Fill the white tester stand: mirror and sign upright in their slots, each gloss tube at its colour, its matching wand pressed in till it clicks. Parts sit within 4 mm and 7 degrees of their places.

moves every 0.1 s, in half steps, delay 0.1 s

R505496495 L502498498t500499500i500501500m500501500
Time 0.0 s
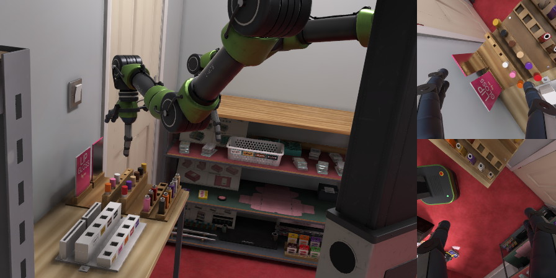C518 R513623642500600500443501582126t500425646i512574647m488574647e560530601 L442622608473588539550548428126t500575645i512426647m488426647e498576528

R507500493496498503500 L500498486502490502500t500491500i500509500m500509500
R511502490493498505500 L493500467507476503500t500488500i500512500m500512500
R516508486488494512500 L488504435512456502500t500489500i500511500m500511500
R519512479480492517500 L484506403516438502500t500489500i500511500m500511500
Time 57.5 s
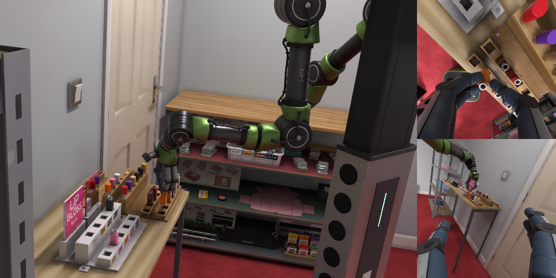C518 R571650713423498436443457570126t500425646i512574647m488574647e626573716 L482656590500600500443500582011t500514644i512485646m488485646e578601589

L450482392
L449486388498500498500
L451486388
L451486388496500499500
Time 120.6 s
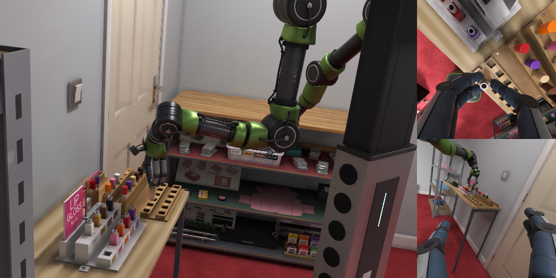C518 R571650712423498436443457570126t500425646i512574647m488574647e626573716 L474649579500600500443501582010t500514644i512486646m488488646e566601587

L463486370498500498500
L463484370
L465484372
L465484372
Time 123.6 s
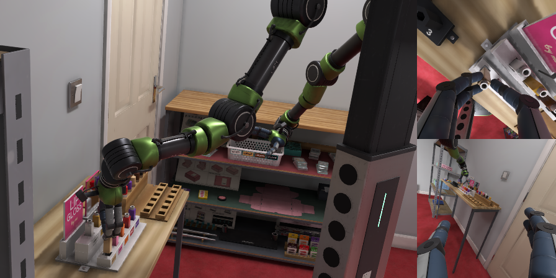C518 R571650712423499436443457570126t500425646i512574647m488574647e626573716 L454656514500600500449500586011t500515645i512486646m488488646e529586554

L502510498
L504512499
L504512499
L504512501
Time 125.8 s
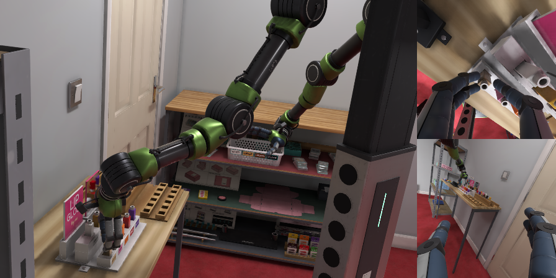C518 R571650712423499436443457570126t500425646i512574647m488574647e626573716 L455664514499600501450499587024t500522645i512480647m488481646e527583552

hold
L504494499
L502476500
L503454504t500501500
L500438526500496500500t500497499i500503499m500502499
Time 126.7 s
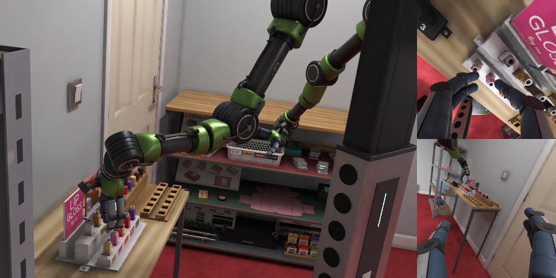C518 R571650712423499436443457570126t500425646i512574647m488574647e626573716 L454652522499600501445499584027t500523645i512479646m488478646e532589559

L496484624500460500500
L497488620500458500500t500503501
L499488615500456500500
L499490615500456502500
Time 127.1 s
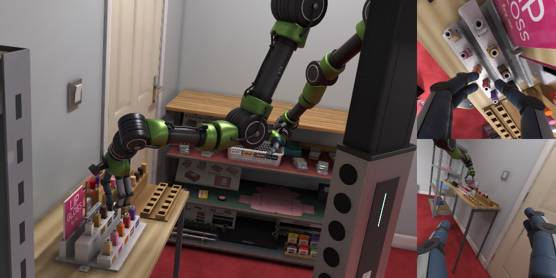C518 R571650712423499436443457570126t500425646i512574647m488574647e626573716 L453649544500600500427500568027t500523645i512479646m488478647e542596573

L497488618500458502500
L498488622500460502500
L496488622500462500500
L497496618500466500500
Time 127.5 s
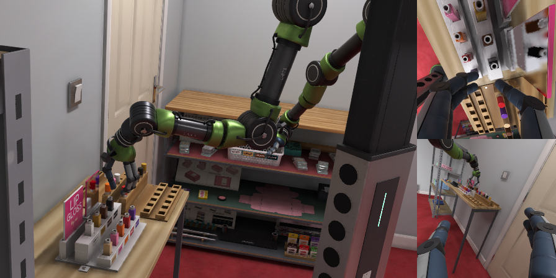C518 R571650712423499436443457570126t500425646i512574647m488574647e626573716 L452647565500600499412500547028t500523645i512478646m488478647e550599582

L498506607502474500500
L499522577502484502500
L500534544
L501530518
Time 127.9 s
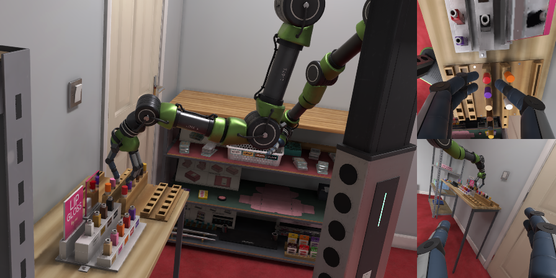C518 R571650713423499436443457570126t500425646i512574647m488574647e626573716 L452648585500600500405500531028t500523645i512478646m488478647e554600586

hold
L502504500
hold
hold
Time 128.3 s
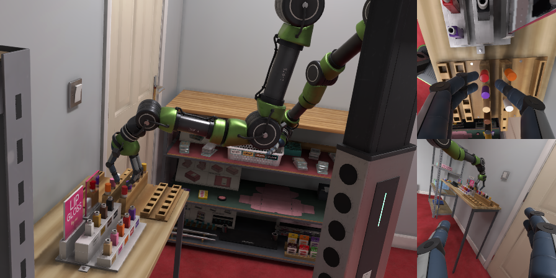C518 R571650712423499436443457570126t500425646i512574647m488574647e626573716 L451652587500600500405500530028t500523645i512478646m488478647e555600587

hold
L502514498
L502528498t500497500i500502500m500502500
L500536498t500497499m500503499
L500532500t500498500m500502500
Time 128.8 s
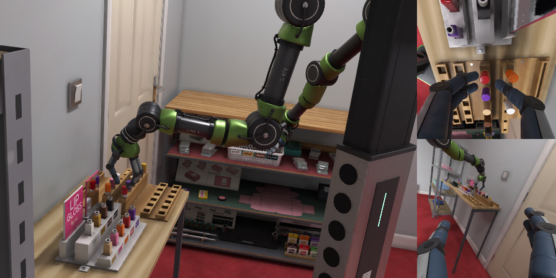C518 R571650712423499436443457570126t500425646i512574647m488574647e626573716 L451654587500600500405500530027t500523645i512478646m488478647e555600587

L502520500t500497499i500502499m500504499
Lt500501500i500499500m500500501
Lt500500501i500500501m500499500
L502498500500500500500t500497501i500503501m500504500
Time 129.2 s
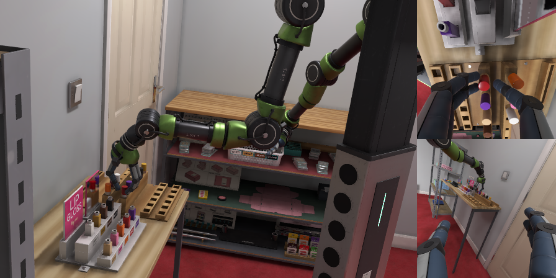C518 R571650712423499436443457570126t500425646i512574647m488574647e626573716 L451659587500600500405500530022t500520645i512481646m488482646e555600587

Lm500506500
Lt500495500i500506500m500505500
Lt500494500i500506500m500505500
Lt500494500i500506500m500506500
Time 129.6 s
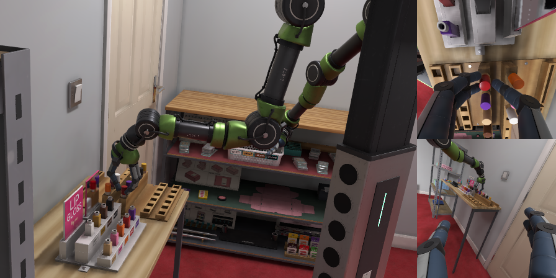C518 R571650712423499436443457570126t500425646i512574647m488574647e626573716 L451659587500600500405500530016t500517646i512483647m488485647e555600587

Lt500497500i500506500
Lt500495498i500505498m500504498
Lt500486493i500511495m500510495
Lt500478488i500516492m500515492
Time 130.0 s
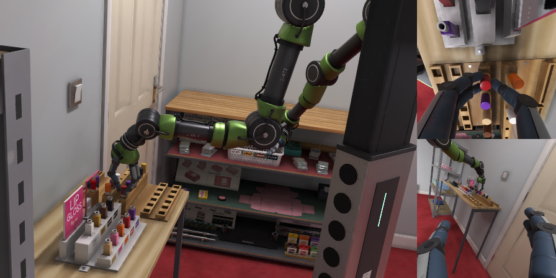C518 R571650712423499436443457570126t500425646i512574647m488574647e626573716 L451659587500600500405500530011t500515646i512487648m488488647e555600587

Lt500477487i500518491m500517492
L502494498i500519491
L502476498t500479489
L502454498
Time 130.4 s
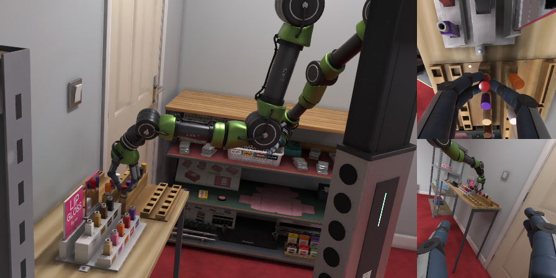C518 R571650712423499436443457570126t500425646i512574647m488574647e626573716 L452659587500600500405500530007t500512644i512487647m488489646e555600587

L502436500
L501428496
L505430479500498500500
L511438454500496498500
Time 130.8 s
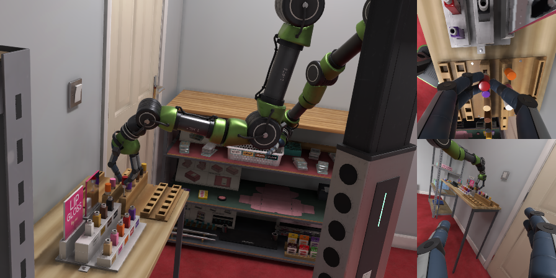C518 R571650712423499436443457570126t500425646i512574647m488574647e626573716 L452649587500600500405500530007t500512644i512487647m488489646e555600587

L519452422499492496500
L523462398499488494500
L528470385499484494500
L529478383499484494500
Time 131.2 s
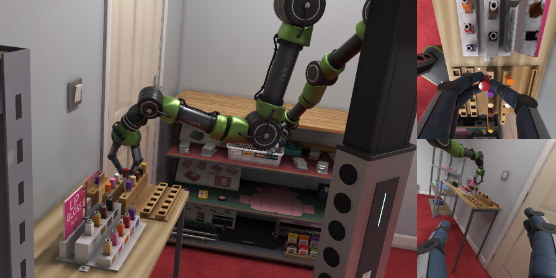C518 R571650712423498436443457570126t500425646i512574647m488574647e626573716 L454640575501600500403501525007t500512644i512487647m488489646e554600585

L528488389497486494500
L526500401497488494500
L518516431
L511528462
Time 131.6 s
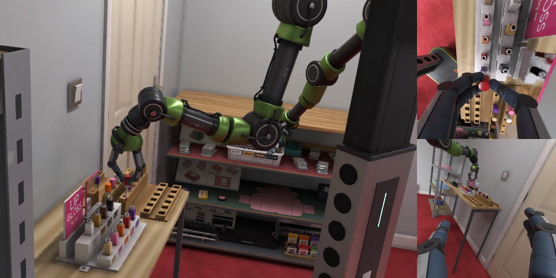C518 R571650712423499436443457570126t500425646i512574647m488574647e626573716 L459637555505600499402505517007t500512644i512487647m488489646e552600582

L506526485
L503516495
Lt500480490m500517492
hold
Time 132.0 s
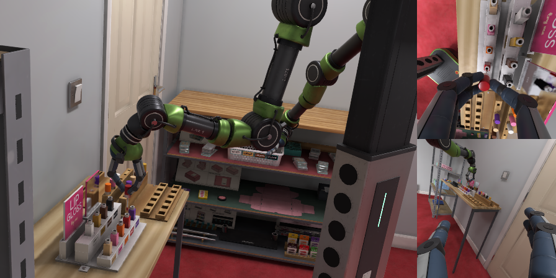C518 R571650712423499436443457570126t500425646i512574647m488574647e626573716 L460642550506600499401506515007t500512644i512487647m488489646e552600581

hold
L502500500498500502500
L502506500496500503500
L502526500
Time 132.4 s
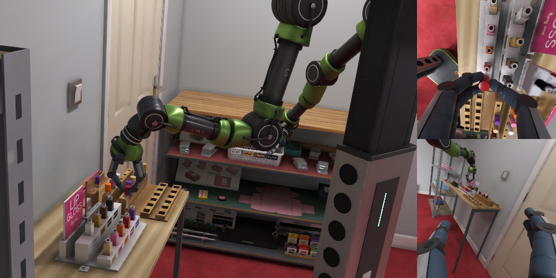C518 R571650712423499436443457570126t500425646i512574647m488574647e626573716 L460642550505600498401505515007t500512644i512487647m488489646e553600581

L502546500
L502558500
L502558500
L502550500500500500500
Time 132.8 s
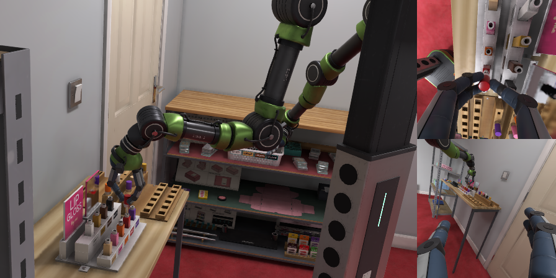C518 R571650712423499436443457570126t500425646i512574647m488574647e626573716 L460650550505600497401505515007t500512644i512487647m488489646e554600582

L504538499
L504520499
hold
hold
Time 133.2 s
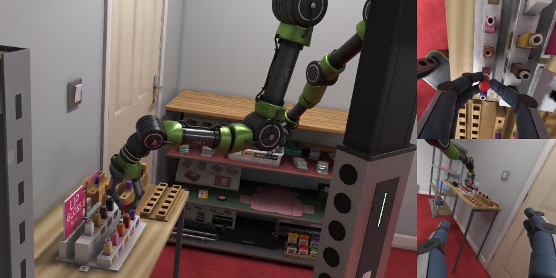C518 R571650712423499436443457570126t500425646i512574647m488574647e626573716 L460655550505600497401505515007t500512644i512487646m488489646e554600582

hold
hold
L504498499
L504490499
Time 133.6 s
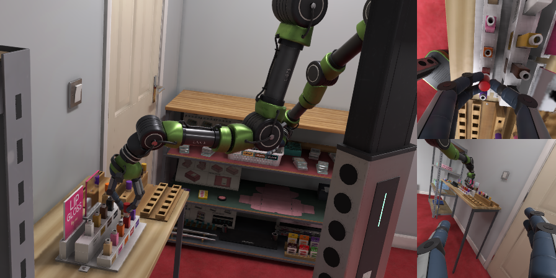C518 R571650712423498436443457570126t500425646i512574647m488574647e626573716 L459655550505600497401505515007t500512644i512487646m488489646e554600582

L504490501
L502492502
L502498502
L502504502
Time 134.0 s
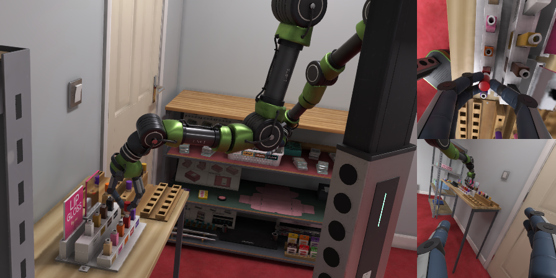C518 R571650712423499436443457570126t500425646i512574647m488574647e626573716 L460654550505600497401505515007t500512644i512487646m488489646e554600582

L502510500t500481491i500520491
L502512500
L502510500
L502504500
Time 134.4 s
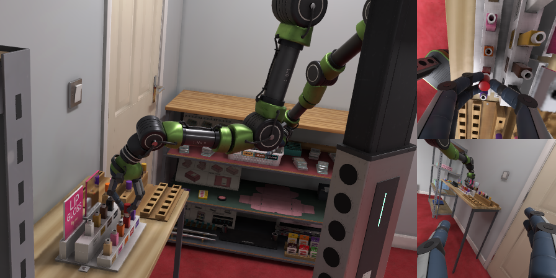C518 R571650712423499436443457570126t500425646i512574647m488574647e626573716 L460656551505600497401505515007t500512644i512487646m488489646e554600582

hold
hold
L502506500
L502516498
L502522500
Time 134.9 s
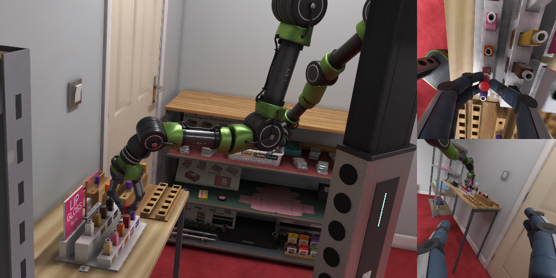C518 R571650712423499436443457570126t500425646i512574647m488574647e626573716 L460657551505600497401505515007t500512644i512487646m488489646e554600582

L504528499
L504528501
Lt500479489i500518492
hold
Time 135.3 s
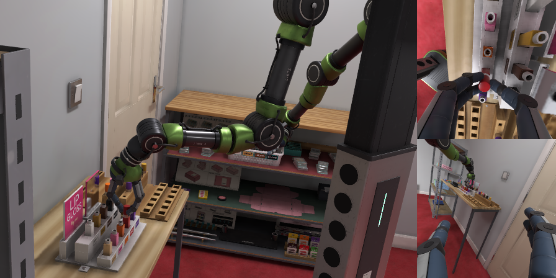C518 R571650713423498436443457570126t500425646i512574647m488574647e626573716 L459658550504600497401504515007t500512644i512487646m488489645e554600582

L504526499
hold
hold
L506510499t500485493i500514495m500513495
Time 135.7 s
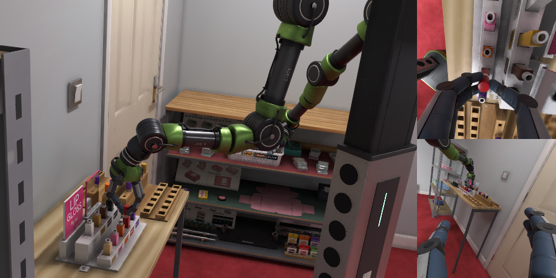C518 R571650713423498436443457570126t500425646i512574647m488574647e626573715 L459658550504600497401505515006t500511643i512486646m488488645e554600582

L506498499t500495498i500505499m500505499
L504496499t500501500i500499500m500499500
L502494500t500502500i500498500m500498500
L502474500t500502500i500497500m500497500
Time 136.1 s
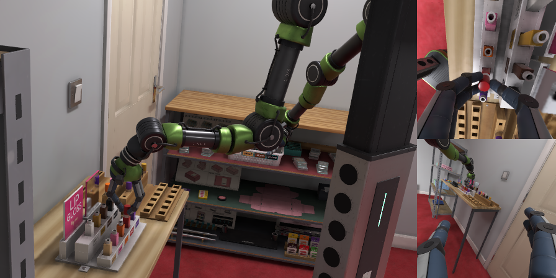C518 R571650712423499436443457570126t500425646i512574647m488574647e626573716 L460657551505600497401505515010t500513644i512485646m488487646e554600582

L501448504t500503500i500496500m500496500
L489424522500502502500t500508501i500494500m500492500
L475420548500504502500i500494500m500492500
L457444579502510502500t500506501i500497500m500495500
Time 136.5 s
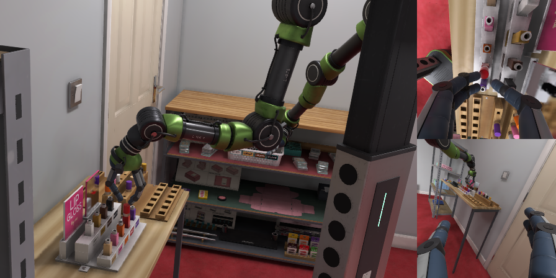C518 R571650712423499436443457570126t500425646i512574647m488574647e626573716 L458648553504600497401505516020t500518644i512480646m488482646e554600582

L444474599505512503500
L438496612505516505500m500500501
L436508615505516505500
L437516610503514506500
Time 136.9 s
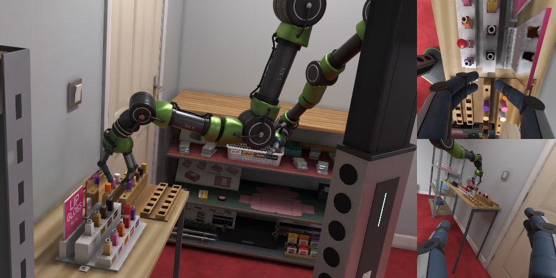C518 R571650712423499436443457570126t500425646i512574647m488574647e626573716 L448643571502600499403503524027t500522645i512478647m488478646e549599583

L444524601503512506500
L460536573
L478542544
L492532517
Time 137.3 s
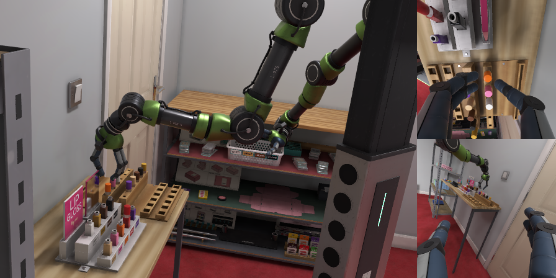C518 R571650712423499436443457570126t500425646i512574647m488574647e626573716 L438649588500600499405500530027t500522645i512478647m488478647e542598586

L501518504
hold
hold
L502498500
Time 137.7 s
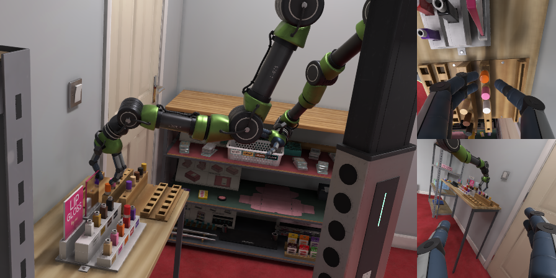C518 R571650712423499436443457570126t500425646i512574647m488574647e626573716 L438652589500600500405500530027t500522645i512478647m488478647e541597587

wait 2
L502512500
L502526502t500498500i500502500m500502499
L502534502m500504499
L502530500i500502500m500502500
